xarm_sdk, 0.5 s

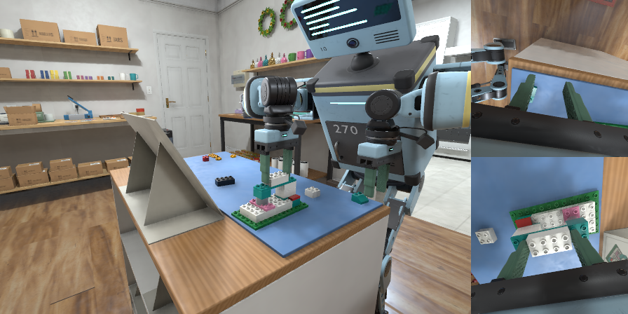R 574 13 106, 0 0 -100, 100 -2 0, 67. L 397 185 71, -1 1 -100, 100 -9 -1, 46. Base. Camera 1013 414 304, -59 -77 -24, -79 61 -2
right.set_servo_cartesian([573.9, 13.4, 106.0, 179.7, 0.0, 88.7])
right.set_gripper_position(515)
left.set_servo_cartesian([397.1, 185.1, 70.9, -179.7, -0.4, 84.6])
left.set_gripper_position(353)
base.move(0.0, 0.0, 0.0)

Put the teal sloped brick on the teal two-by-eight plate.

right.set_servo_cartesian([573.5, 2.4, 127.1, 180.0, 0.3, 88.2])
right.set_gripper_position(528)
left.set_servo_cartesian([357.2, 135.2, 65.0, -180.0, -0.2, 77.7])
